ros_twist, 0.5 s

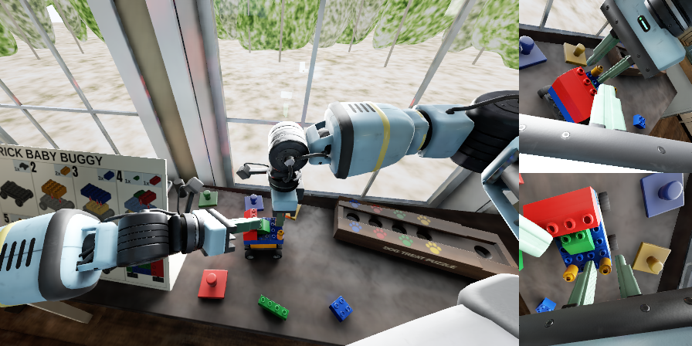R 466 -138 889, 0 1 -100, 97 -23 0, 27. L 436 -67 925, 19 -89 -41, -80 -38 46, 0. Base. Camera 204 -21 1290, 72 -18 -67, -25 -97 0

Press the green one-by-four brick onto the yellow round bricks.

right_twist: {linear: {x: -0.062, y: -0.003, z: 0.069}, angular: {x: 0.00, y: 0.00, z: 0.26}}
right_gripper: {position: 0.027}
left_twist: {linear: {x: 0.000, y: 0.000, z: 0.000}, angular: {x: 0.00, y: 0.00, z: 0.00}}
left_gripper: {position: 0.000}
cmd_vel: {linear: {x: 0.000, y: 0.000}, angular: {z: 0.000}}
